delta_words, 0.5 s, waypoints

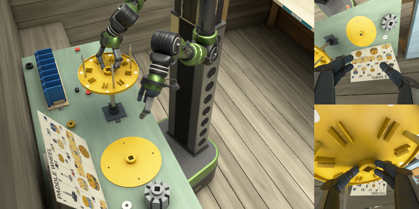R -217 947 1160, -11 88 -46, 91 -9 -40, 32, tips 0 -24 145, 12 26 146, -12 24 146. L -53 837 815, -35 94 0, 1 0 -100, 60, tips 0 39 145, 12 -38 147, -12 -38 147. Base. Camera 1230, 0 71 70, 100 1 0

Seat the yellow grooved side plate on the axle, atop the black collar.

R down 48 away 1 tipnear 1 close 15t500516495i500489497m500482494 L right 0 tipaway 0t500500500i500500500m500500500
